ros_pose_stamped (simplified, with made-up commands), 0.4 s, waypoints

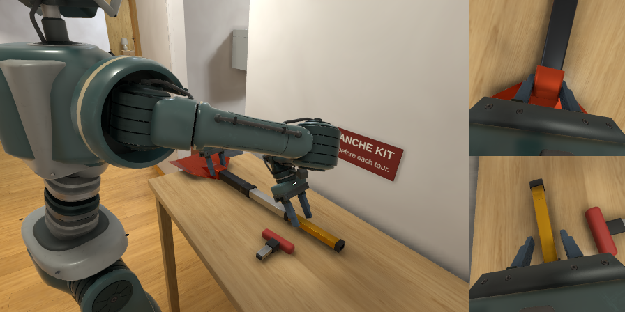R 449 -360 39, -9 -57 -82, -99 15 1, 53. L 510 39 27, -5 -35 -93, -99 15 0, 47. Base. Camera -173 -610 542, 69 58 -43, 65 -76 2
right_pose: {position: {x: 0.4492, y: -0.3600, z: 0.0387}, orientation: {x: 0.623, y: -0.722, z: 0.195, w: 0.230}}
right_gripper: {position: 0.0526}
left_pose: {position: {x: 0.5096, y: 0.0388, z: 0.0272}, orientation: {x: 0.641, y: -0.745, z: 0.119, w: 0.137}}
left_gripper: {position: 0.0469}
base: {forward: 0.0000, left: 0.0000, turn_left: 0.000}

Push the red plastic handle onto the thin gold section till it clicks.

right_pose: {position: {x: 0.4361, y: -0.3594, z: 0.0913}, orientation: {x: 0.727, y: -0.640, z: 0.122, w: 0.218}}
right_gripper: {position: 0.1095}
left_pose: {position: {x: 0.5098, y: 0.0396, z: 0.0273}, orientation: {x: 0.640, y: -0.746, z: 0.123, w: 0.137}}
left_gripper: {position: 0.0369}
base: {forward: -0.0001, left: 0.0000, turn_left: 0.000}
